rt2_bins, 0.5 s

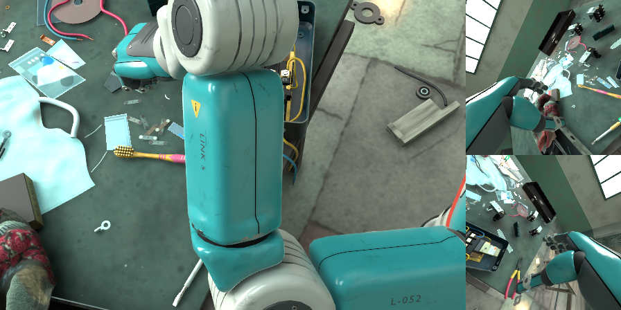R 376 -152 354, 0 0 -100, 100 0 0, 63, tips 10 -8 81, 14 69 82, 3 70 83, -8 70 80, -19 69 68. L 376 171 341, 3 2 -100, -100 4 -3, 46, tips 10 -3 83, 16 -58 83, 4 -60 83, -6 -26 44, -14 -26 40. Camera 183 343 719, 25 -33 -91, -87 -49 -6

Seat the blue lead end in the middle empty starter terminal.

0 128 128 128 128 128 128 0 128 128 128 128 128 128 128 128 128 128 128 128 128 128 128 132 105 71 161 96 76 204 129 110 125 127 138 127 128 140 127 128 128 127 128 128 128
